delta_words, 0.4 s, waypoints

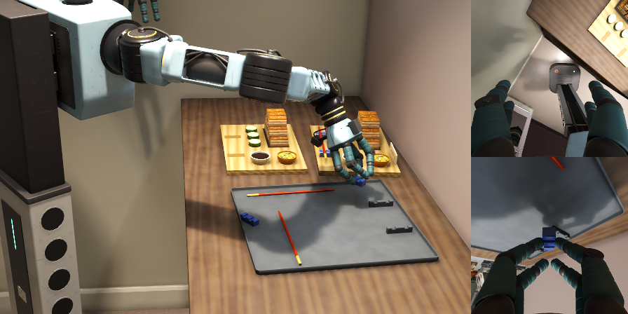R 303 707 1416, 44 81 -39, 66 0 75, 13, tips 19 -15 131, 19 14 131, -19 10 129, -19 -9 129. L -265 454 1899, 0 100 0, 65 0 -76, 112, tips 19 66 131, 19 -66 131, -19 -66 131, -19 66 131. Base. Camera 789, 1 43 90, 100 -2 0

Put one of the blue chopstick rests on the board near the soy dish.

R left 95 down 1 away 84 ccw 16 close 13t500506498i500490496m500497498r500503498 L right 0 tipaway 0 B500500500
